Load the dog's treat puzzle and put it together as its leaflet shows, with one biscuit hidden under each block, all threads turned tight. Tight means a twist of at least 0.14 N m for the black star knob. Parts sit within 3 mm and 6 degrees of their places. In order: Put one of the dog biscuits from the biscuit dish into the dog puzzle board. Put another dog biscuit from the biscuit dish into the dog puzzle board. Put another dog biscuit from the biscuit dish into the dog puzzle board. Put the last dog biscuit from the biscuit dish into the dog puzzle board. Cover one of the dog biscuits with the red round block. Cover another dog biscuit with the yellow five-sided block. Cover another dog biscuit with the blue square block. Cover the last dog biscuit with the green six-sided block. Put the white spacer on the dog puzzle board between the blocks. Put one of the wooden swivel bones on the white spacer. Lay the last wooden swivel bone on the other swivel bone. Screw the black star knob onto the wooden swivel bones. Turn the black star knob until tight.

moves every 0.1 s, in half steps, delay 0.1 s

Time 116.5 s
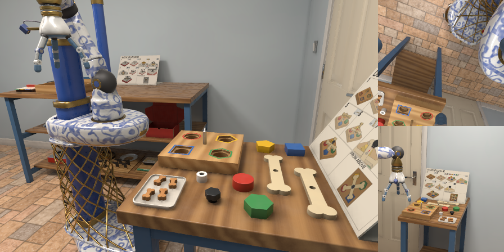C518 R393513456500600500540500591142t500418647i571541647m429541647e368459533

hold
R506506500500502500500t500506500i495497500m505497500
R515518501500504500500t500512500i490494500m510494500
R532538500500506500500t500511500i490494500m510494500
R551558501500508500500t500509499i491495499m509495499
R563574501500508500500t500506500i491495500m509495500
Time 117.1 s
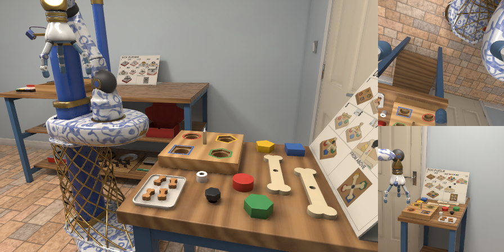C518 R400521456500600500544500590122t500431647i559534647m441534647e371458532

R566578502500510500500t500505500i490495500m510495500
R568580502499510498500t500506500i490494500m510494500
R570582501499510498500t500507500i490494500m510494500
R568582502497510499500t500508500i490494500m510494500
R568582502497510499500t500508500i490494500m510494500
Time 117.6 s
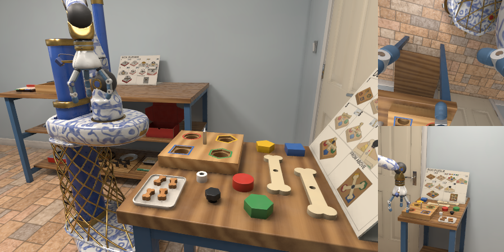C518 R416541457499600501552500586096t500440647i547527647m453527647e382455528

R562582503499510498500t500508500i490494500m510494500
R555582501499510498500t500508500i490494500m510494500
R538570501497508499500t500509500i489494500m511494500
R521550500497506499500t500510500i489494500m511494500
R506528500499504498500t500512500i489494500m511494500
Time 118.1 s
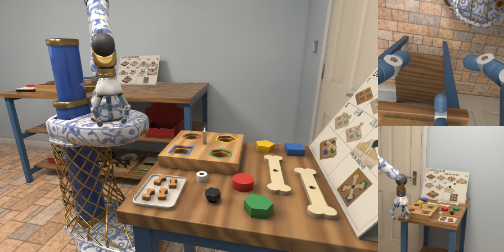C518 R430562457499600500559500581065t500452647i532518647m468518647e406454521

R502510499499502498500t500512500i489494500m511494500
Rt500512500i490494500m510494500
Rt500513500i495497500m505497500
Rt500513500i496497500m504497500
Ri498499499m502499499
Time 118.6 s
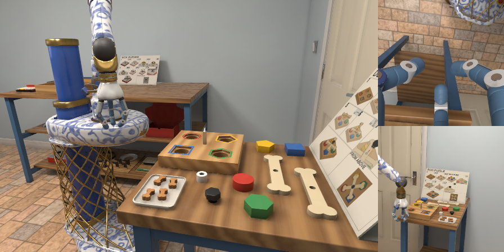C518 R430564457500600500560500580032t500471647i519511647m481511647e410454520

Rt500507497i488493495m512493495 B502498501
Rt500503500i499499500m501499500 B508492503
Rt500505498i494497497m506497497 B517483506
Rt500511496i489494494m511494494 B526474509
Rt500499501i503502501m497502501 B534466512
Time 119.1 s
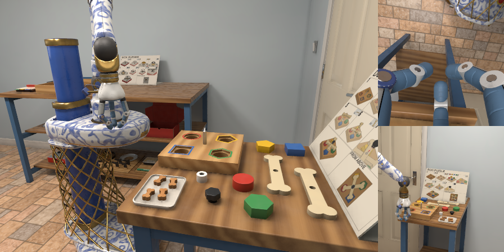C518 R435564449500600500558500581010t500484644i510506643m490506643e413454512

Rt500497502m493504503 B539461514
B543458515
Ri505503502 B544457515
B543458515
B539461514
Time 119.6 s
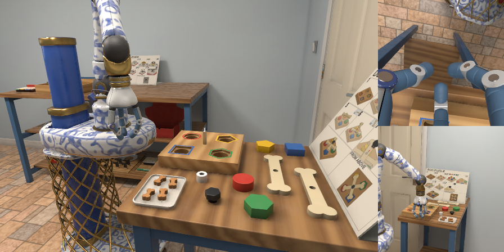C518 R451564425500600500554500584022t500481646i516509646m484510646e424454490

B532468511
B525475509
B516484506
hold
hold
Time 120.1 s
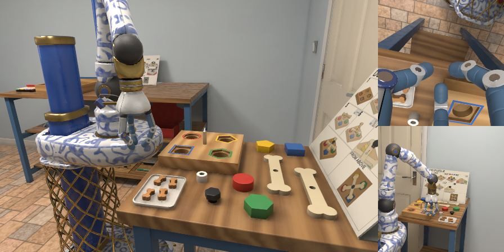C518 R462564409500600500551500586023t500481646i517510646m483510646e434454471

B501500500
B502498500
B502497501
B502498501
B503497501
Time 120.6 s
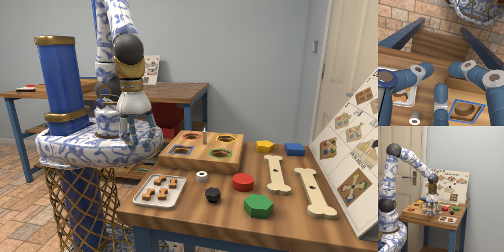C518 R462564408500600500551500586023t500481646i517510646m483510646e435454469

B504496501
B505495502
B505495502
B505495502
B506494502
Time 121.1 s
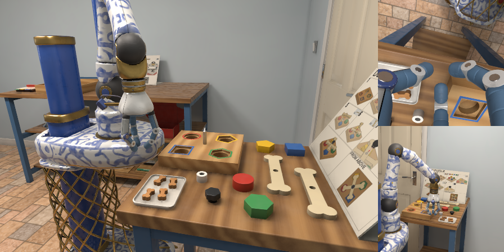C518 R464564406500600500551500586023t500481646i517510646m483510646e436454467

B507493502
B507493503
B507493503
B507493502
B508492502
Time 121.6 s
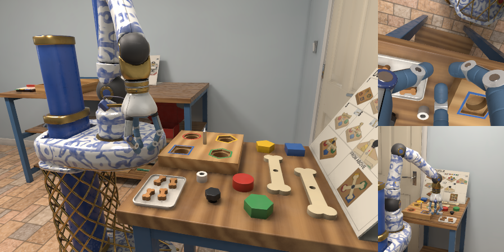C518 R467564402500600500550500587023t500481646i517510646m483510646e439454463

B508492503
B508492503
B507493503
B507493503
B507492503
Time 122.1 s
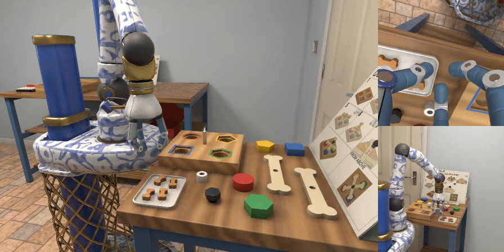C518 R471564397500600500549500587023t500481646i517510646m483510646e442454457

B507492502
B507493502
B507494502
B507494502
B506494502
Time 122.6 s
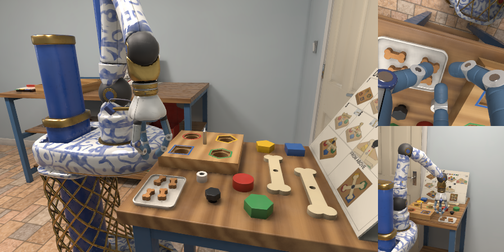C518 R474564393500600500548500588023t500481646i517510646m483510646e445454452

B505494502
B505495502
B505495502
B504496502
B503497501
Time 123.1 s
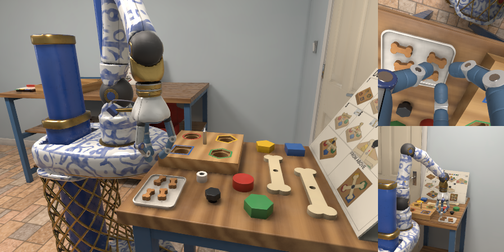C518 R477564390500600500548500588023t500481646i517510646m483510646e447454450

B503497501
hold
B501499500
hold
hold
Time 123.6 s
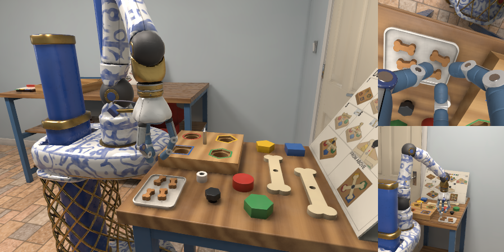C518 R477564389500600500547500588023t500481646i517510646m483510646e448454448

hold
hold
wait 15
R499508498
R501518496
R501532491
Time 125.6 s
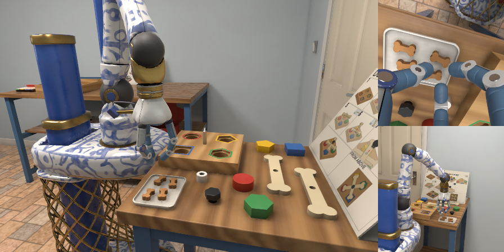C518 R477566388500600500548500588023t500481646i517510646m483510646e449454448

R501542489
R499550492
R501550496
R499538498
R499522498
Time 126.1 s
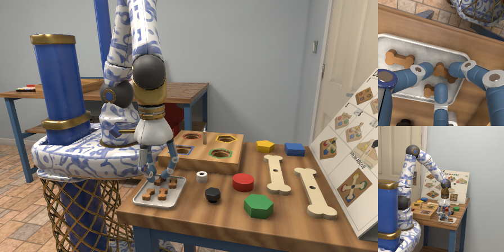C518 R477578386499600500547500588023t500481646i517510646m483510646e462458444

R500510500
hold
hold
hold
Rt500505500i496498500m504498500
hold
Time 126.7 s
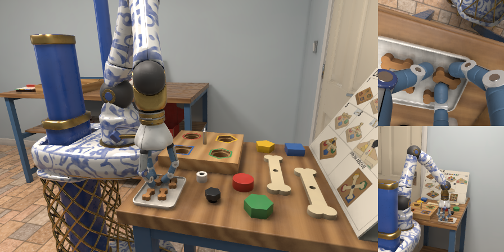C518 R477580386500600500547500588023t500481646i517510646m483510646e464459442

Rt500505500i496498500m504498500
Rt500505500i496497500m504498500
Rt500505500i496497500m504497500
Rt500501500i499499500m500499500
Rt500503498i495497497m504497497
R500500500500498500500t500504497i494497496m506496496
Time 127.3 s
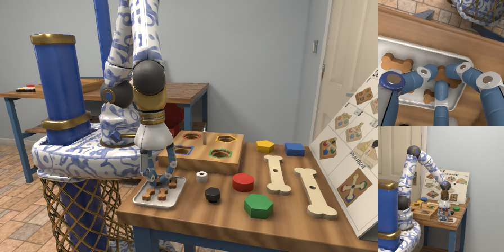C518 R477580386500600500547500588012t500487647i512507648m487508647e464459442

hold
hold
R500492500i496497498m505497498
R501476502500502500500
R507456521498500501500
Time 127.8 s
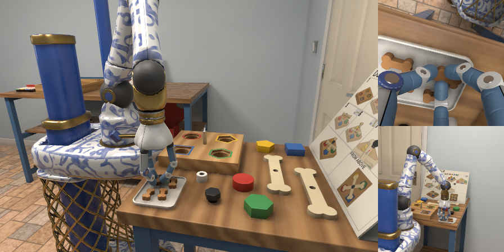C518 R477579386500600500547500588011t500487646i512507646m488507646e463459443

R519438553496496501500
R528446581492492502500
R536470602489490506500
R541490611487488506500
R544498618487488504500
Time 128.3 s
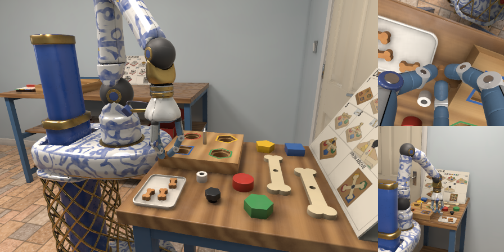C518 R484567405498600492542508591011t500487646i512507646m488507646e434453449

R542498619489488504500
R541500617489488506500
R541500615489488506500
R542500613491488505500
R534500594493490504500
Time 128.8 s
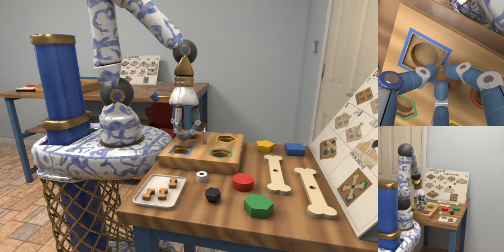C518 R494567433495598480532521593011t500487646i512507646m488507646e434453452

R523502566495492504500
R512502538497494503500
R505500515
R501500504
hold
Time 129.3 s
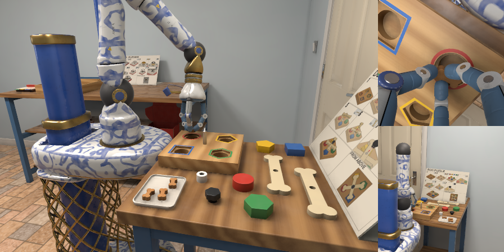C518 R500567449493596474525527593011t500487646i512507646m488507646e442453456

R500500500502500499500
Rm504496497
hold
R501502502
R501508504
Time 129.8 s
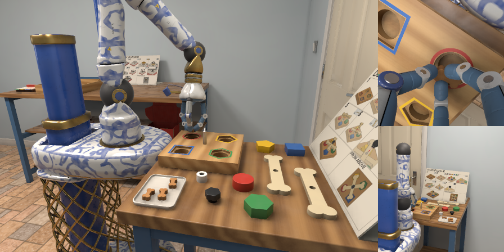C518 R500567449494597475525526593011t500487646i512507646m488507646e442453456

R501516504
R501526504
R501526504
R501520502502500499500
R498512501
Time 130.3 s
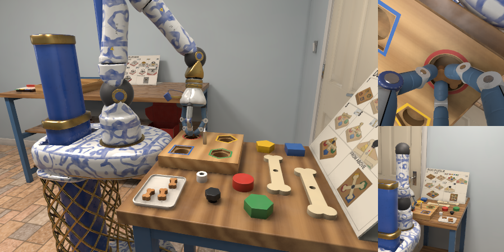C518 R500572450493597475525526593011t500487646i512507646m488507646e446454458

hold
R500500500
hold
hold
Rt500498500i502501500m498501500
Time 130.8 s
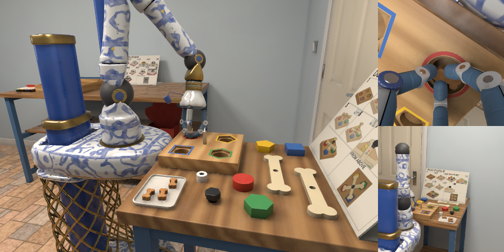C518 R500573450494597476525525593011t500486647i512506646m488506646e447454459

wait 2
Rt500498500i502501500m498501500
Rt500498500
hold
Rt500498500i501501500m498501500
Ri501501500m498502501
hold
Ri502501500m498502501
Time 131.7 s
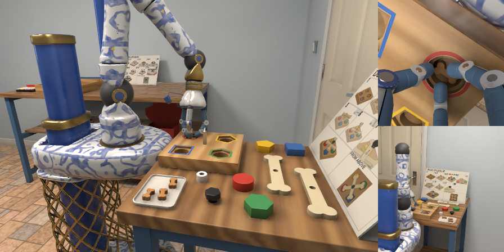C518 R500573450494597476525525593021t500481647i515508646m484509646e447454459

Ri502501500
Ri502501500m498502500
R500498500i500501500m500501500
R499484498m500501501
R498466494500502500500
R494442475501512496500
R489428451502528493500
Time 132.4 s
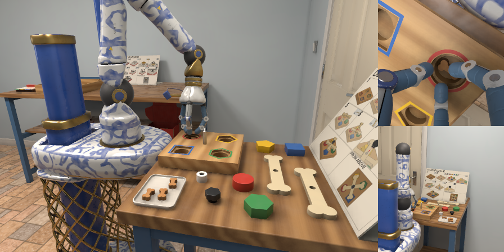C518 R500568449494597476527525593023t500481647i517510646m483510647e444453457

R482442422503548489500
R479466400504564486500e450504474
R475486388505572484500
R474496384503572484500
R474500384504574486500
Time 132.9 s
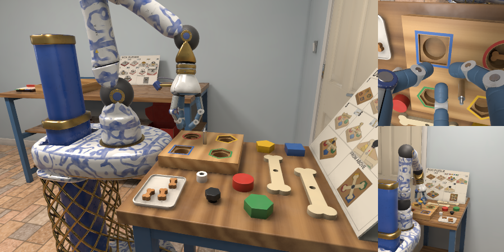C518 R494557422496599484577513563023t500481647i516510646m483510647e428454450

R474500384505574488500
R475500382505574490500
R474500384505574490500
R473502383504574492500
R474506384505574494500
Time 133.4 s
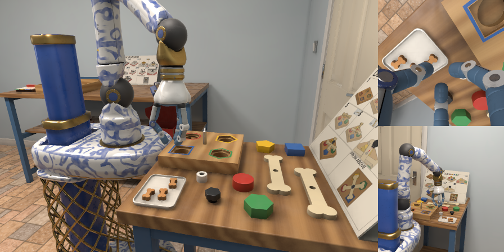C518 R488557394498600493600502507023t500481647i516510646m483510647e438453450

R478520390505574494500
R480534404505572494500
R484538438505560496500
R493536471503542497500
R498522492499522498500
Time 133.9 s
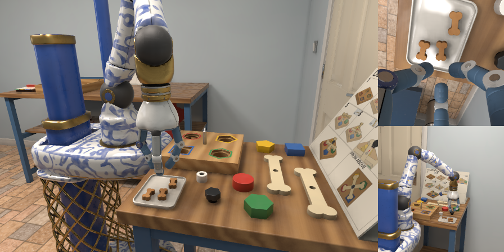C518 R483564371499600500586501448023t500481647i516510646m483510647e466460441

hold
hold
R500500500500500500500
hold
hold
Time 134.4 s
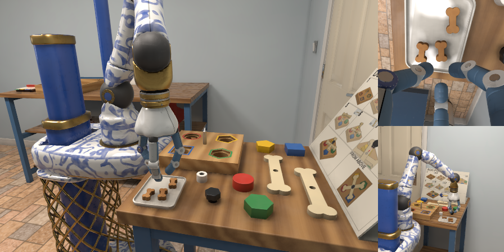C518 R483566371500600500582500443023t500481647i516510646m483510647e468461439

R500510500
R500524500500496500500
R501542497500494500500
R501554497500494500500
R501548497
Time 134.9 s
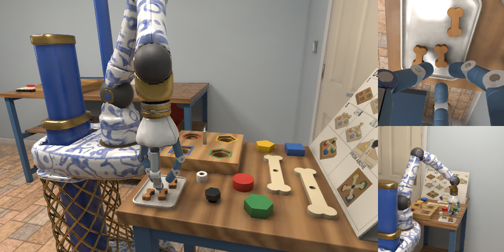C518 R483575370500600500584500446023t500481647i516510646m483510647e472464436

R502532499498498501500e520512490
R504514501e514506498
R508504499499498498500e506504500
R508500499
R506500500500500500500
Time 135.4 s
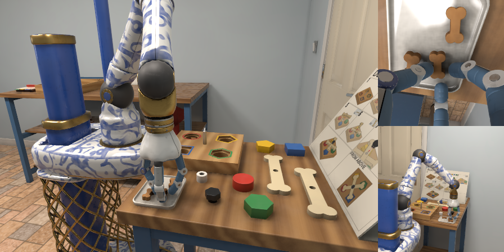C518 R484579370500600500585500447023t500481647i516510646m483510647e475466434

hold
R498504501
R496506499
hold
R500502500
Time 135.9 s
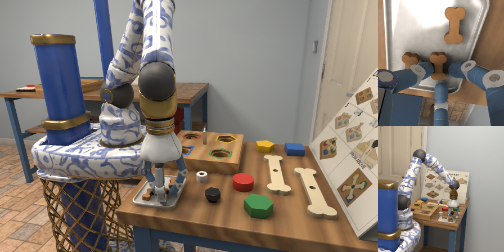C518 R484580370500600500585500447023t500481647i516510646m483510647e476467434

hold
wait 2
Rt500505500i497498501m505497500
hold
Rt500505500i496497500m505497499
Rt500505500i495497500m505496500
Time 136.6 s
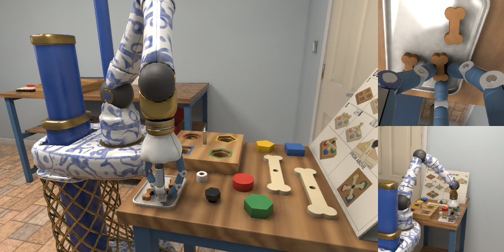C518 R484580370500600500585500447015t500485647i514509647m487508647e476467434

Rt500501500i495497500m501499500
Rt500503499i496498498m504498498
Rt500505497i494496496m507496496
Rt500505497i495497496m506497496
Rt500504498i496498497m505497497
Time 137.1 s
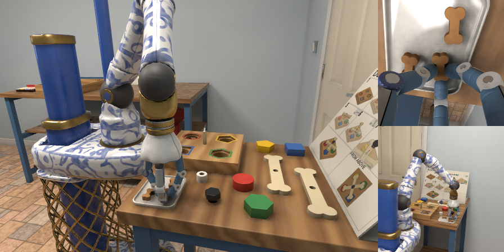C518 R484580370500600500585500447012t500486647i512507647m488507647e476467434

hold
R500492500t500503499
R500476500
R504452505
R508426512498502501500
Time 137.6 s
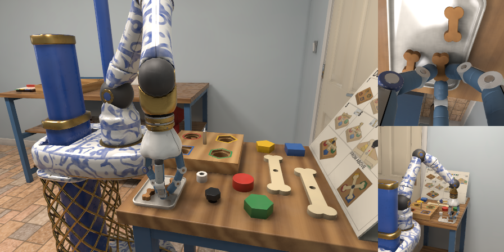C518 R484577370500600500585500447012t500486647i513507646m488507647e475466435

R518418530496502501500t500504498i496497498
R534428554494504502500i495497498m506497497
R546452573492506502500t500505498
R555476587493506504500
R559492593493506504500
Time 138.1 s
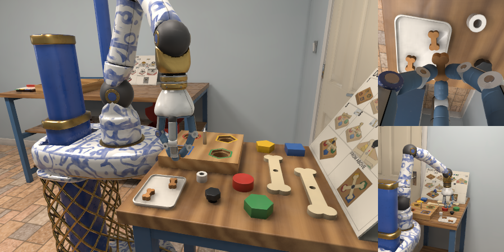C518 R493559383499600494583497444012t500487647i513507647m488507647e460457448

R561498592492504502500
R561500592492504501500
R559500593494506500500
R561500592494506500500e507500527
R561500592492506501500
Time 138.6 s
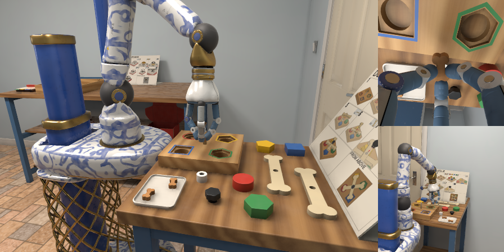C518 R509559408497599486580494440012t500487647i513507647m488507647e452455455

R561500592492506501500
R558502591494506500500
R557512587494506500500
R553528582492506501500
R540538561494504500500
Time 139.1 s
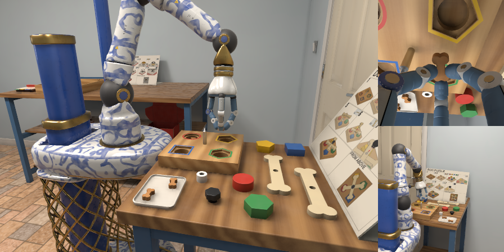C518 R525561433495597478577490437012t500487647i513507647m488507647e460457466

R520538531496502499500
R505526509497502499500
R501512502
hold
hold
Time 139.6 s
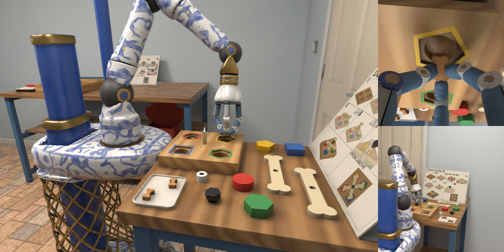C518 R529568439494597475575488435012t500487647i513507647m488507647e468461474

R497496509
R495494518499500498500
R496496514
hold
hold
